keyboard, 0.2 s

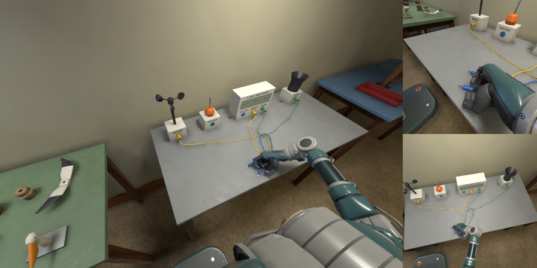R 280 640 336, -33 85 -40, -77 0 64, 11, tips 18 28 106, 17 65 108, 6 43 74, -10 40 68, -21 39 60. Base. Head -24 48. Camera 647, 0 74 67, 100 0 0

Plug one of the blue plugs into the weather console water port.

> d14 r20 w7 ring 0 0 -2
